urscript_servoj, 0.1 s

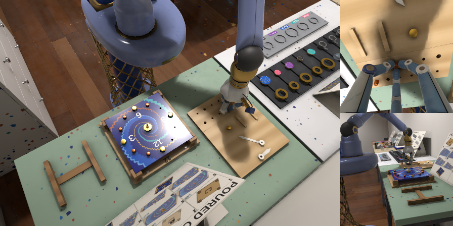R joints -54 57 -50 108 62 47 101, 487 124 30, 0 1 -100, -68 -74 -1, 11, tips 0 -13 147, 12 7 146, -12 7 146. Torso joints 586. Base. Camera 721 -294 715, -41 29 -86, 55 83 1
servoj([-0.9357, 0.9907, -0.8670, 1.8917, 1.0800, 0.8146, 1.7698])
rq_move(235)
set_thumb([0.000, -0.013, 0.147])
set_index([0.012, 0.007, 0.146])
set_middle([-0.012, 0.007, 0.146])
set_torso([0.586])
set_base([0.000, 0.000, 0.0000])

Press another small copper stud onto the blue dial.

servoj([-0.9362, 0.9897, -0.8666, 1.8933, 1.0808, 0.8130, 1.7680])
rq_move(244)
set_thumb([0.000, -0.010, 0.145])
set_index([0.008, 0.005, 0.144])
set_middle([-0.008, 0.005, 0.144])
